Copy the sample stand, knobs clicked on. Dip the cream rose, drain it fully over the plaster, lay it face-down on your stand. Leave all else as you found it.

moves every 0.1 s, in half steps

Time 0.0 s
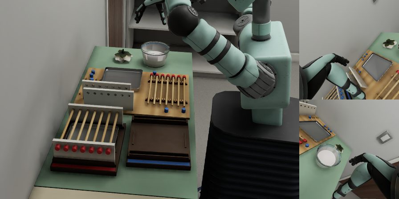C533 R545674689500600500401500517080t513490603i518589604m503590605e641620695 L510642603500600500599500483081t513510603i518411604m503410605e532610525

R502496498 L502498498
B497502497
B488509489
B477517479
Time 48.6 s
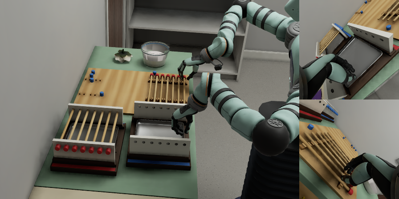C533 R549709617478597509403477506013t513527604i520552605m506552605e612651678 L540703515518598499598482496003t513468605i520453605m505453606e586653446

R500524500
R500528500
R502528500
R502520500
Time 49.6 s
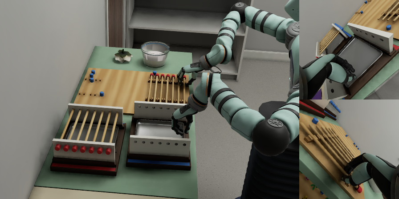C533 R549717617478597509403478506011t513527604i520551606m506551606e611657677 L540703515518598499598482496003t513468605i520453605m505453606e586653446

Ri500494500m500494500
Rt500503500i500494500m500496500
Rt500502499i500498499m499498499
Rt500506498i499497498m499496498
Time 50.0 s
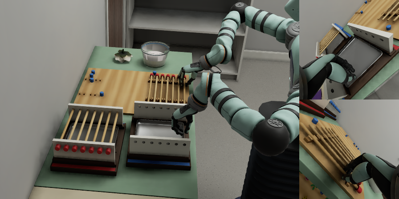C533 R549716617478597509403477506005t513529605i521546606m506547606e611657677 L540703515518598499598482496003t513468605i520453605m505453606e586653446

Rt501510497i498497498m499496497
hold
Rm500496498
hold
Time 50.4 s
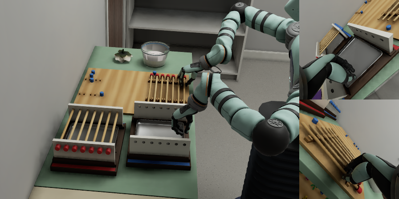C533 R549717617478597509403478506004t513531604i520547605m505547605e611657677 L540703515518598499598482496003t513468605i520453605m505453606e586653446

Ri500495498m500495498
hold
hold
R502480498
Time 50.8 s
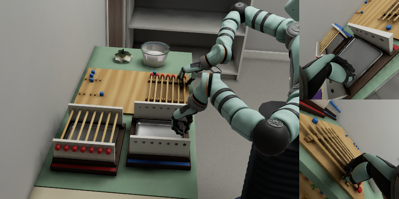C533 R549717617478597509403477506003t513530605i521546605m506547605e611657677 L540703515518598499598482496003t513468605i520453605m505453606e586653446

R501460494
R495454474
R488454453500498500500e468472467
R481456438e457472453
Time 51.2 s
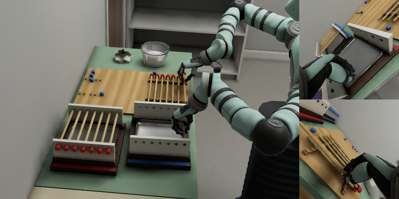C533 R547708611478597509403477505003t513530605i521546605m506547605e607651673 L540703515518598499598482496003t513468605i520453605m505453606e586653446

R479456429500498500500
R481462430500496500500
R485470440
R493482452
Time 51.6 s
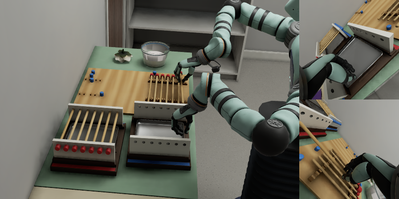C533 R542700596478597509403478504003t513530605i521546605m506547605e598647662 L540703515518598499598482496003t513468605i520453605m505453606e586653446

R500492465
R503494483
R503496495
hold
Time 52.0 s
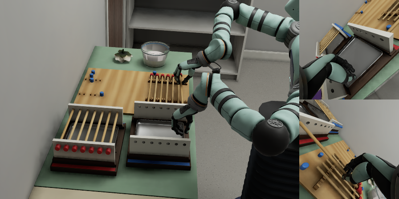C533 R542699591478597509403478504003t513530605i521546605m506547605e596647657 L540703515518598499598482496003t513468605i520453605m505453606e586653446

hold
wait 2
R504498499
R503500495502502500500
hold
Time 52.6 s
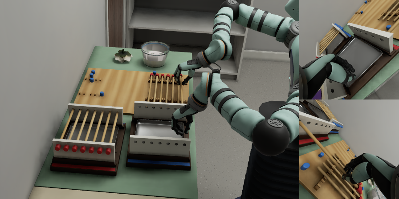C533 R542700590478597510403478504003t513530605i521546605m506547605e595647657 L540703515518598499598482496003t513468605i520453605m505453606e586653446

R504498499
R504496499
R503496495
R503498493
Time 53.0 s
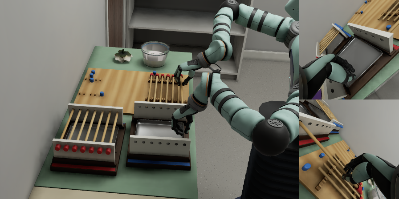C533 R542700589478597510403478504003t513530605i521546605m506547605e595647656 L540703515518598499598482496003t513468605i520453605m505453606e586653446

R501498494
hold
hold
R504496501
hold
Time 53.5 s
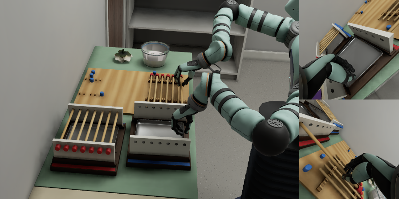C533 R542700589478597510403478504003t513530605i521546605m506547605e594647655 L540703515518598499598482496003t513468605i520453605m505453606e586653446

hold
hold
R501498484
R501498461 L502494502500500502500
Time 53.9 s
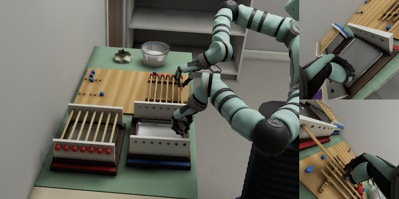C533 R542700586478597510403478504003t513530605i521546605m506547605e593647653 L540703515518598499598482496003t513468605i520453605m505453606e586653446

R501496441
R501496427 L502496500
R500498419e475494419
R499498417e479496416
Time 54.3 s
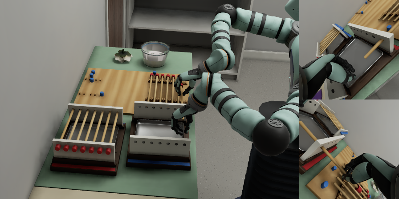C533 R541700569479597510403478504003t513530605i521546605m506547605e588646638 L540703515517599499598483496003t513468605i520453605m505453606e586652446

R502496420e484506422
R501496429
R500496445
R501498463
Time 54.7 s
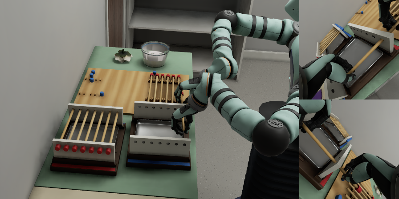C533 R541700554479597510403478504003t513530605i521546605m506547605e585647623 L540703515517599499598483496003t513468605i520453605m505453606e586652446

R503496483 L502494502
R504494497t501507498i499498499m500497499 L502492502
R503482506t500502500i500499500m500499500 L502490502
R504470511t500499500i500501500m500501500 L502490502
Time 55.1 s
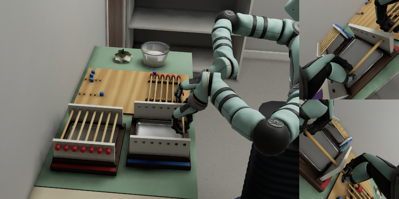C533 R541698554478597510403478504005t513530605i521547605m506547606e585646621 L540702515517599499598483496003t513468605i520453605m505453606e586652446

R506474531496500501500t500499500i500501500m500501500 L502492502
R508486555494498501500t500498500i500502500m500503500
R507494574492498501500t500496500i500505500m500506500
R509496582492498499500
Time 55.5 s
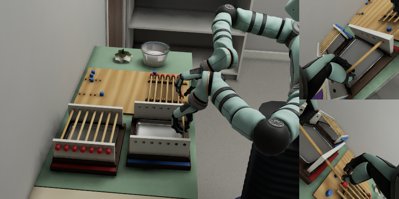C533 R542695566477597504403477504010t513527605i521550605m506551606e587645634 L540701515517599500598483496003t513468605i520453605m505453606e586652446

R513504571492498499500
R514514552
R514522532498500500500
R513522514
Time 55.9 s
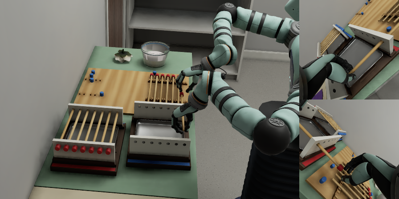C533 R545700576477597501403477504014t513526605i521552605m506553606e590648647 L540701515517599499598483496003t513468605i520453605m505453606e587652446

R509514506
hold
hold
R502496502
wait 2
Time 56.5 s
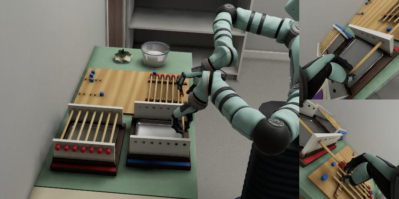C533 R545701577477597501403477504014t513526605i521552605m506553606e591649648 L540701515517599499598483496003t513468605i520453605m505453606e587652446

R501498486 L503496491
R501498469 L503496481
R500496457 L504496477
R501496449 L504496475
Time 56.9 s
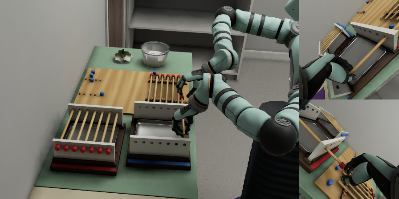C533 R545701569477597501403477504014t513526605i521552605m506553606e588649642 L540701511517599500598483496003t513468605i520453605m505453606e590650444

R501496451 L502496477
R502496457 L502496477
R501496463 L502496479
R502496467 L501496482
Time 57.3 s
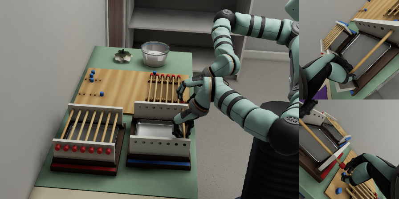C533 R544701559477597501403477504014t513526605i521552605m506553606e586650632 L540701505517599500598483496003t513468605i520453605m505453606e594647441

R503496471 L502496489
R502496475
R501498486
hold
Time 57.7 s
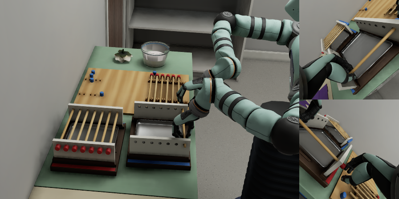C533 R544701554477597501403477504014t513526605i521552605m506553606e585650627 L540701504517599499598483496003t513468605i520453605m505453606e596646441

hold
hold
hold
R502486514 Lt500501500m500499500
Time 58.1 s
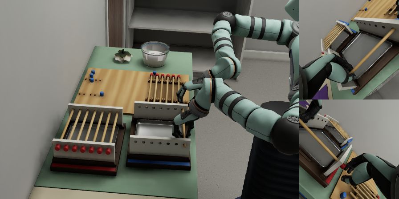C533 R544701555477597501403477504014t513526605i521552605m506553606e585650627 L540701504517599500598483496003t513468605i520453605m505453606e596646441

R503474530t500501500m499499500 L500496502t500504500i500496500m500496500
R503474548e509476541 L500496502
R502480567502500500500e513484559 L502494502
R502494579504502499500e516500568 L502480502t500502500
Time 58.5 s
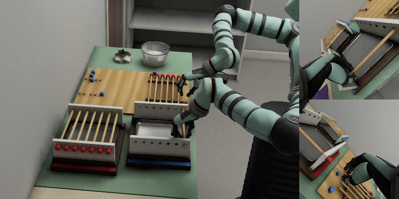C533 R544697567477597502403477504013t513527605i521552605m505552606e587646637 L540701504517599500598483496010t513472605i520449605m505449606e595646441

R501512585504502499500e521510571 L501468504
R500518589504502499500 L496464513
R500520589504502499500 L490470526
R500520589504502499500 L479486540
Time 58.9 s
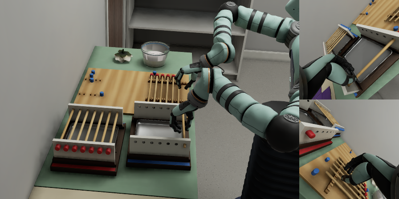C533 R544701587478597505403478505013t513527605i521552605m505552606e593649653 L537694508517599500598483496011t513473605i520449605m505449606e593646442

R500520589504504499500 L472502550t500497500i500503500m500504500
R498518590 L480520538t500497499i500501499m500502499
R500518587504502499500 L491532520t501490497i500505499m500505498
R502516581504502501500 L501534506t500499500i500501500m500501500
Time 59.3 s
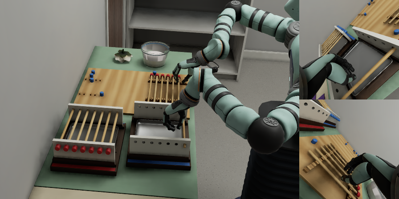C533 R543706606478597508403478506013t513527605i521552605m505552606e603652668 L533700515517598499598482496002t513467603i520452605m505453604e584653448

R503514571504502501500e538502542 L504526501t501493498i500504499m500504498
R502510555 L504514501t501488495i499506498m499507497
R501506538 Lt500502500i500499500m500501500
R502502520 Lt500497499i500501500m500502500
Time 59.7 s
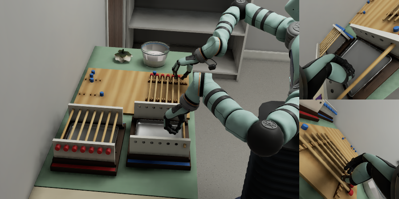C533 R543709617478597509403477506013t513527605i521552605m505552606e610652676 L533703515517599499598483496000t514464602i520454604m505456604e584655448

Lt499504502i500499501m500498501
Lt500499500i500501500m500500499
Lt499504502i500499501m500498501
Lt499504502m500497502
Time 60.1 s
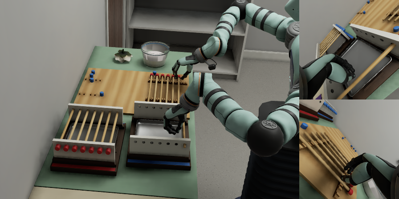C533 R543709617478597509403477506013t513527605i521552605m505552606e611652676 L533703515517599499598483496000t513466603i520453605m505455604e584655448

hold
Lm500499501
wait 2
R500510500
R500524500
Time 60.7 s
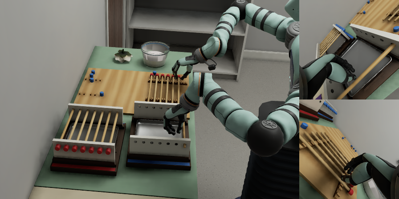C533 R543710617478597509403477506013t513527605i521552605m505552606e610653676 L533703515517599499598483496003t512469605i520453605m505453606e584655448

R502528500
R502528500
R502520500
R502510500
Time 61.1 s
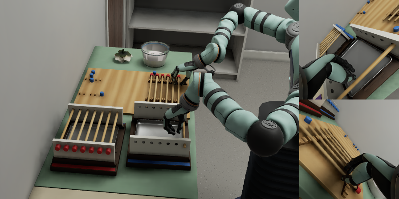C533 R543716617478597509403477506013t513527605i521552605m505552606e609658676 L533703515517599499598483496003t512469605i520453605m505453606e584655448

hold
hold
R504498501
hold
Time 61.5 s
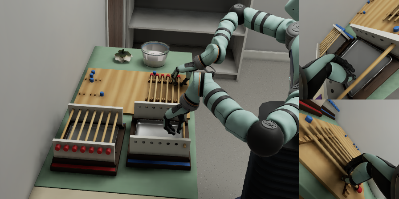C533 R543717617478597509403477506013t513527605i521552605m505552606e609658676 L533703515517599499598483496003t512469605i520453605m505453606e584655448

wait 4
Rt500506500i499496501m500494500
Ri499496501
Rt500506500i500494500m500494500
Rt500501499i500492499m500498499
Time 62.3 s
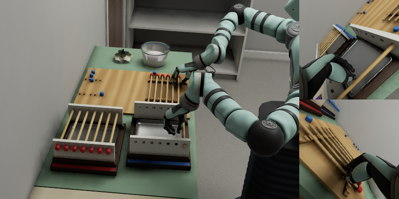C533 R543717617478597509403477506005t513530605i520549606m505548606e609658676 L533703515517599499598483496003t512469605i520453605m505453606e584655448

Rt500504499i500497499m500497499
Rt501509497i499496498m500496497
R502498500t501512496m500496498
hold
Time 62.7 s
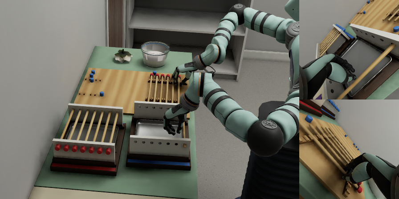C533 R543717617478597509403477506004t513531605i520547605m505547605e609658676 L533703515517599499598483496003t512469605i520453605m505453606e584655448

Ri499496499
Ri499495498m500495498
Rt501509497
hold
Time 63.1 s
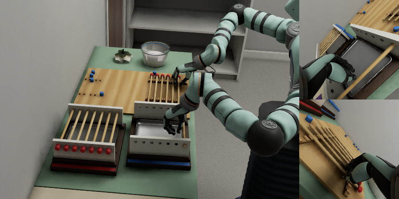C533 R543717617478597509403477506003t513531604i521547605m506547606e609658676 L533703515517599499598483496003t512469605i520453605m505453606e584655448

hold
R502478500
R499460492
R493454473
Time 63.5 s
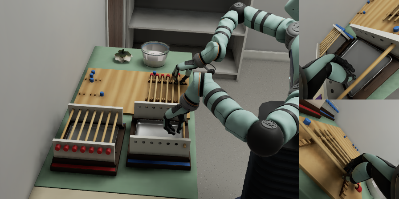C533 R543713616478597509403477506003t513531605i521547605m506547605e609656675 L533703515517599499598483496003t512469605i520453605m505453606e584655448

R486454454500498500500e467474465
R480456436e457474453
R477458429500498500500e456480447
R480462433500496500500
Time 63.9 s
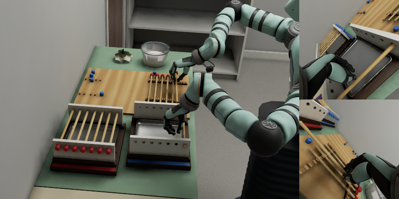C533 R538704603478597509403478505003t513531605i521547605m506547605e601650666 L533703515517599499598483496003t512469605i520453605m505453606e584655448

R485468440
R493482452
R500492464
R501496482
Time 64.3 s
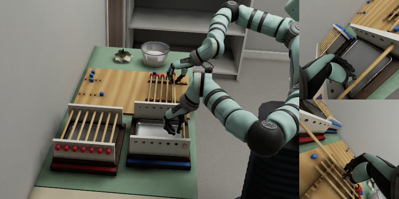C533 R535700592478597509403478503003t513531605i521547605m506547605e595649657 L533703515517599499598483496003t512469605i520453605m505453606e584655448

hold
L502496502
hold
hold
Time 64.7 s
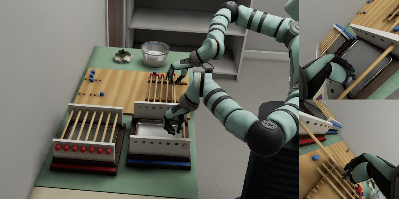C533 R535700591478597509403477503003t513531605i521547605m506547605e594649656 L533703515517599499598483496003t512469605i520453605m505453606e584655448

hold
R506498499502502500500
R508498497t502510497
R506498499502502500500
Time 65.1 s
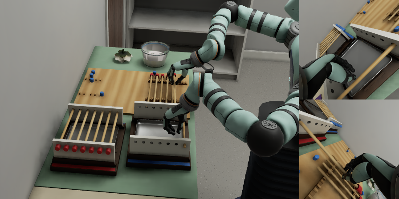C533 R536700591478597510403478504003t513531605i521547605m506547605e594649655 L533703515517599499598483496003t512469605i520453605m505453606e584655448

R504498499
R502496498
R501496496
R503496493
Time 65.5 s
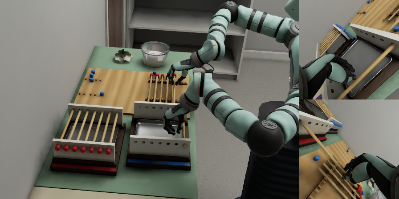C533 R536700590478597511403478505003t513531605i521547605m506547605e594648654 L533703515517599499598483496003t512469605i520453605m505453606e584655448

R503496493
hold
R504498499
hold
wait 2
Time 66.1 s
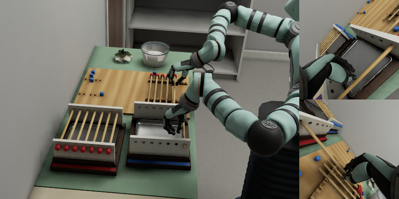C533 R536700589478597511403478505003t513531605i521547605m506547605e593648653 L533703515517599499598483496003t512469605i520453605m505453606e584655448

R503496506
R502498512
R501498508500498500500
R502496502500494500500
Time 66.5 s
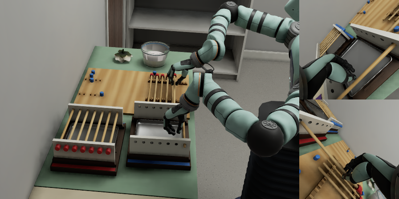C533 R536700590478597510403478503003t513531605i521547605m506547605e594649655 L533703515517599499598483496003t512469605i520453605m505453606e584655448

hold
hold
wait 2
R503498504498500500500
hold
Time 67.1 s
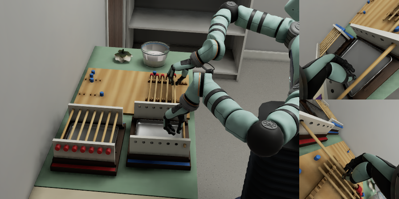C533 R536700590478597510402478502003t513531605i521547605m506547605e594649656 L533703515517599499598483496003t512469605i520453605m505453606e584655448

hold
R504496499
R503496495
R503496493
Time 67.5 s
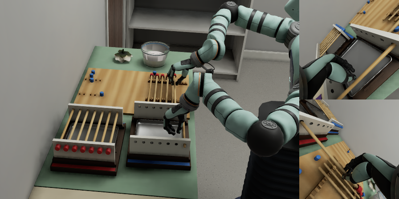C533 R536700590478597509402478502003t513531605i521547605m506547605e594649655 L533703515517599499598483496003t512469605i520453605m505453606e584655448

R503498493
hold
hold
R502496502
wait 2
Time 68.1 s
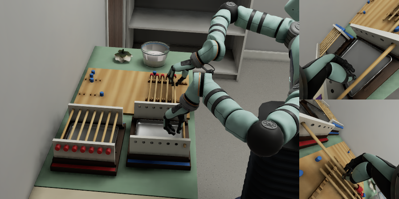C533 R536700589478597509402478502003t513531605i521547605m506547605e594649654 L533703515517599499598483496003t512469605i520453605m505453606e584655448

R501496484
R501498461 L502494502
R501498441
R501496427e473498430 L502496500
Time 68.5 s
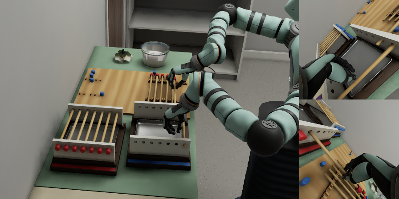C533 R535700581478597510402478502003t513531605i521547605m506547605e590649647 L533703515517599499598483496003t512469605i520453605m505453606e584655448

R499496417e476496423
R499496415
R502496420
R501496429
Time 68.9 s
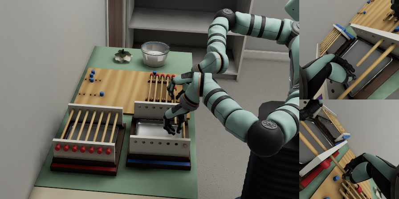C533 R535700562479597510402478502003t513531605i521547605m506547605e586649630 L533703515517599499598483496003t512469605i520453605m505453606e584655448

R500496445
R501496463
R503496483 L502494502
R504494497t502508497i499497499m499496498 L502490502
